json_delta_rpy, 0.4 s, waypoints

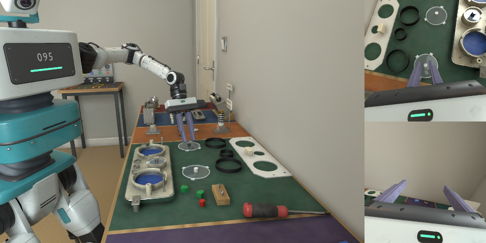R 428 -273 496, 91 41 -7, 42 -90 11, 128. L 411 381 32, 33 -33 -88, -71 -71 0, 26. Base. Camera 737 -504 395, -35 89 -29, 93 36 -3

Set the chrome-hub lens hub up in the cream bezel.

{"right": {"position": {"x": -0.1, "y": 0.0, "z": 0.1}}, "left": {"position": {"x": 3.0, "y": -4.0, "z": -9.5}, "rotation": {"roll": 0.1, "pitch": -0.1, "yaw": 0.0}}, "base": {"forward": -0.1, "left": 0.0, "turn_left": 0.0}}
